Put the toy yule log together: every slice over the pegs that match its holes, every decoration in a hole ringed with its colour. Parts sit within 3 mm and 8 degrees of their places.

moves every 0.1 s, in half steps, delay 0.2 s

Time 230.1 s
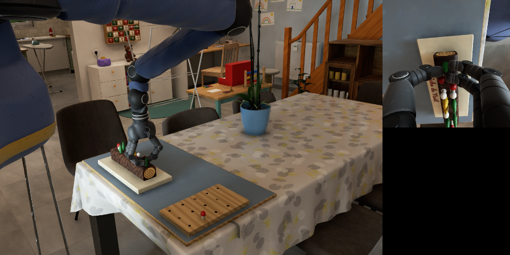C520 R449644551500600500413500450007t500483658i515514660m485510658e527505499

R498468498t500495500m500510501e504480499
R499440496e509462496
R505408487m500504501e526444480
R518388470500502500500e538430465
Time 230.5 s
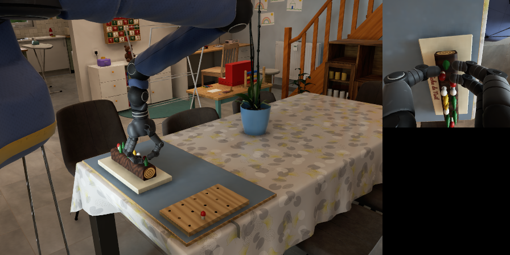C520 R449638551500600500413500450022t500477658i515522660m485520659e528501499

R542410438
R564452407
R579494389498502500500
R579520389e572508387
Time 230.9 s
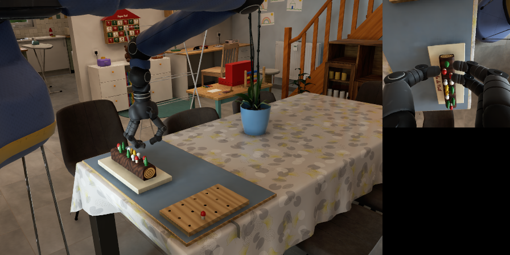C520 R457621539500600501413501451023t500476658i515522660m485522660e539490487

R577538390e560516389
R574542394e557520384
R572546395498502498500e552526381
R573548392e549524373
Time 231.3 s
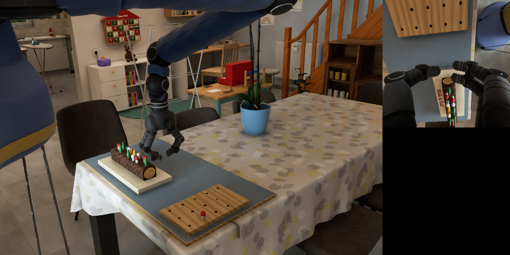C520 R474628517500600501413500451023t500476658i515522660m485522660e553492463

R575548392500502500500e541520367
R573546392e538518359
R572546397500502500500e528518363
R566546406e521514375
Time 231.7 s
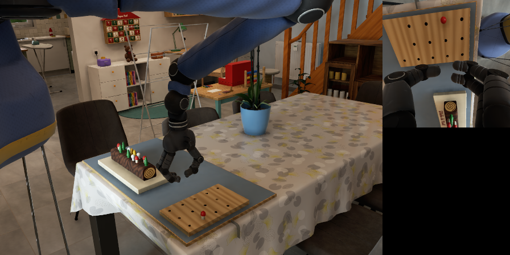C520 R490638495500600500412500453023t500476658i515522660m485522660e562496437

R548544428e511514408
R528536457e505512446
R510518481
hold
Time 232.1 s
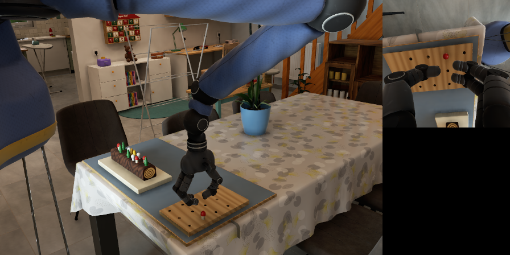C520 R501647480500600500412500453023t500476658i515522660m485522660e565499418

R498498500
R498498498
hold
hold
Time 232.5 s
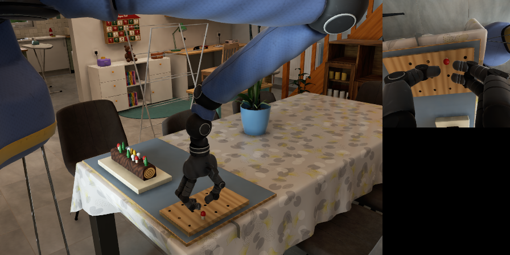C520 R502649479500600500412500453023t500476658i515522660m485522660e565500417

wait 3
R498496500
R498496502
hold
hold
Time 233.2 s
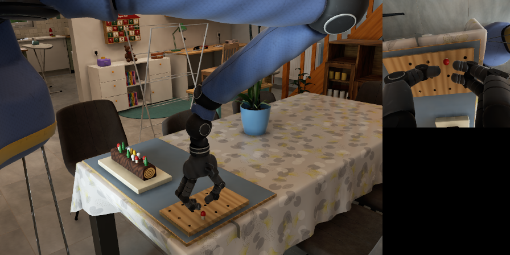C520 R502648479500600500412500453023t500476658i515522660m485522660e565499417

hold
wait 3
R494516499
R493532497e495526505
R493536497e497534495
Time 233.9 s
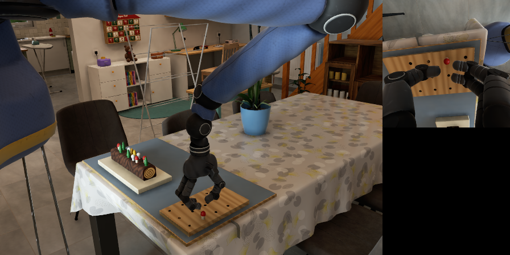C520 R502649480500600500412500453023t500476658i515522660m485522660e565500418

R498528498e498530488
R498522498
R498516498
hold
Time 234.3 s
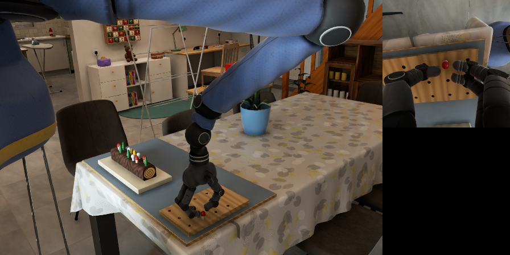C520 R501657479500600500412500453023t500476658i515522660m485522660e564506419

R498500498
hold
R498498498
hold
hold
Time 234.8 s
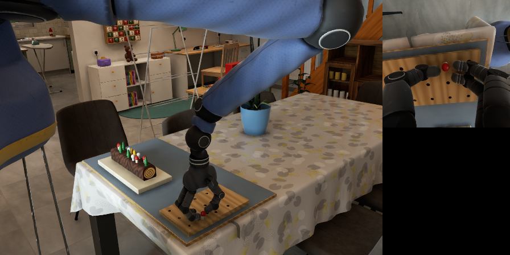C520 R501658479500600500412500453023t500476658i515522660m485522660e564507419

Rt500506500i500495500m500495500
hold
Rt500505500i500495500m500495500
Rt500503500i500495500m500495500
Rt500503500i500495500m500495500
Rt500503500i500495500m500495500
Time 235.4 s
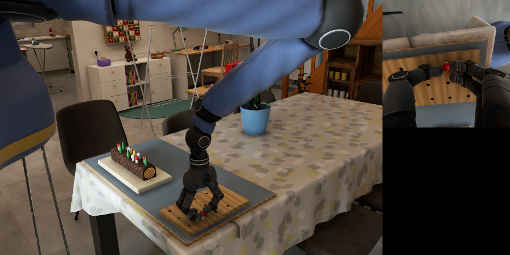C520 R501658479500600500412500453012t500482658i515517660m485517660e564507419

Rt500498500i500501500m500495500
Rm500495500
Rt500501499i500498499m500500499
Rt500504499i500496499m500500499
